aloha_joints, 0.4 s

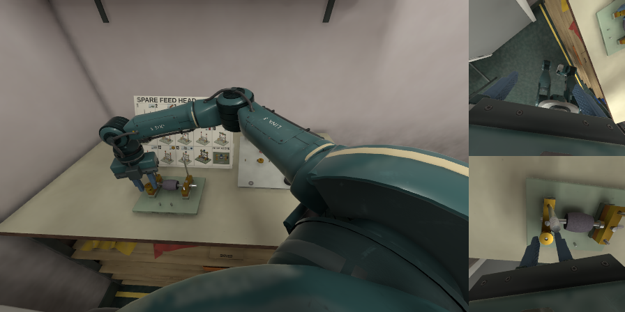R joints 92 17 -102 72 -84 80 81, 537 -68 918, -1 1 -100, -44 -90 0, 31. L joints 136 50 -98 122 129 -98 73, 305 177 1164, 0 0 -100, 0 -100 0, 110. Torso joints 394. Base. Head -42 40. Camera 92 -57 1332, 57 -51 -64, -67 -74 0
[2.368, 0.878, -1.712, 2.132, 2.253, -1.705, 1.267, 1.00, 1.609, 0.292, -1.778, 1.260, -1.461, 1.398, 1.406, 0.28, 0.394, 0.000, 0.000, 0.000, -0.735, 0.697]

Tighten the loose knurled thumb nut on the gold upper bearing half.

[2.368, 0.877, -1.712, 2.130, 2.253, -1.705, 1.266, 1.00, 1.631, 0.274, -1.819, 1.238, -1.423, 1.374, 2.139, 0.00, 0.394, 0.000, 0.000, 0.000, -0.732, 0.698]
